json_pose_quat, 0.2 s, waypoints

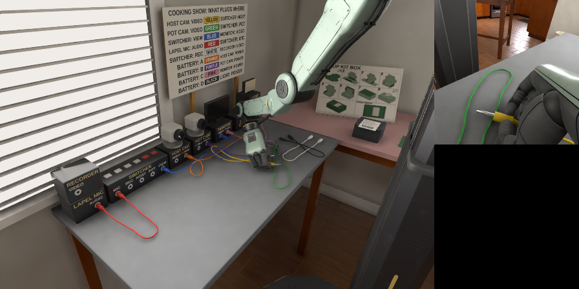R 342 -203 3, -45 -15 -88, -32 95 1, 0, tips 22 41 128, 25 67 130, 8 52 87, -14 49 77. Base. Camera 24 727 635, 46 -75 -48, -85 -53 1
{"arm": {"position": [0.342, -0.203, 0.003], "rotation": [0.244, 0.161, -0.956, 0.035], "gripper": 0.000, "thumb": [0.022, 0.041, 0.128], "index": [0.025, 0.067, 0.130], "middle": [0.008, 0.052, 0.087], "ring": [-0.014, 0.049, 0.077]}, "base": [0.000, 0.000, 0.000]}

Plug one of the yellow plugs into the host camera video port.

{"arm": {"position": [0.343, -0.204, 0.016], "rotation": [0.258, 0.117, -0.959, 0.013], "thumb": [0.024, 0.058, 0.120], "index": [0.028, 0.052, 0.121], "middle": [0.008, 0.052, 0.083], "ring": [-0.014, 0.049, 0.074]}}
